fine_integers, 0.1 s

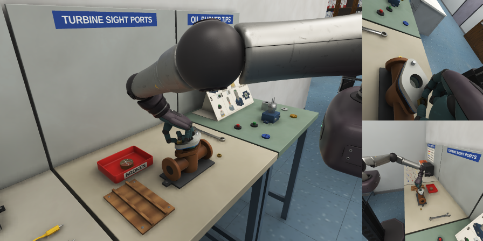R 543 41 132, 0 0 -100, -66 -75 0, 5, tips 17 32 106, 18 60 108, 6 44 73, -10 40 65, -21 39 59. Base. Camera 121 543 505, 58 -71 -40, -78 -63 -1
54273,4070,13224,29385,-11100,20,512,1724,3175,10572,1826,5996,10772,605,4377,7293,-981,4018,6508,-2128,3891,5902,0,0,0

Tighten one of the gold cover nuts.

54360,4190,13162,27340,-15433,17,0,2024,5075,9572,2226,4196,9572,676,4371,7066,-982,4017,6279,-2028,3891,5602,16,2,3
